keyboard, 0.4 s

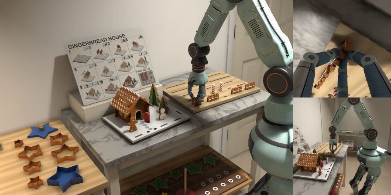R 213 713 1424, -1 100 0, -49 -1 87, 3, tips 0 -13 147, 6 5 146, -6 5 145. Camera 1628, -2 44 90, 100 5 0

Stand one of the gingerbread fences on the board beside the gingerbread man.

> a20 r43 s22 x3
